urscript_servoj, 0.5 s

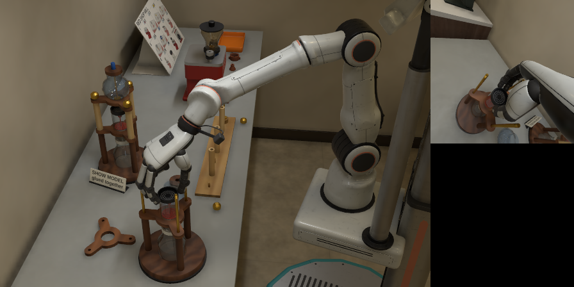R joints -32 2 111 9 37 -36, 509 355 265, -2 2 -100, 69 73 0, 55, tips 21 27 177, 34 104 178, 9 104 178, -15 61 79, -31 59 72. Torso joints 471. Base. Camera -57 1322 1244, 32 -74 -59, -92 -39 -1
servoj([-0.5642, 0.0393, 1.9399, 0.1573, 0.6468, -0.6322])
rq_move(151)
set_thumb([0.021, 0.027, 0.177])
set_index([0.034, 0.104, 0.178])
set_middle([0.009, 0.104, 0.178])
set_ring([-0.015, 0.061, 0.079])
set_little([-0.031, 0.059, 0.072])
set_torso([0.471])
set_base([0.000, 0.000, 0.0000])

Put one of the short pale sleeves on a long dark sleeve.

servoj([-0.5639, 0.0383, 1.9381, 0.1557, 0.6497, -0.6320])
rq_move(129)
set_thumb([0.021, 0.022, 0.177])
set_index([0.034, 0.110, 0.178])
set_middle([0.009, 0.110, 0.178])
set_ring([-0.015, 0.058, 0.091])
set_little([-0.031, 0.057, 0.080])
